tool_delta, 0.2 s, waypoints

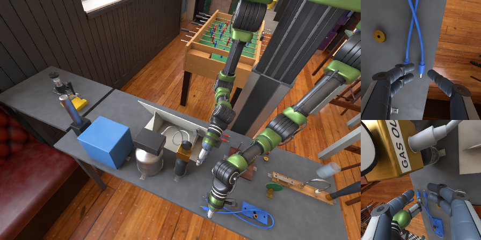R 157 677 341, -22 90 -37, 47 43 77, 26, tips 0 -22 146, 12 21 146, -12 21 146. L 214 804 179, 3 100 -1, -34 1 -94, 26, tips 0 22 146, 12 -21 146, -12 -21 146. Base. Camera 862, 7 76 65, 100 -10 0

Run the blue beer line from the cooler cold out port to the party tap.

R500500500500500500501t500500500i500501500m500500500 L500504508500501500499t500500500i500500500m500500500 B500500500
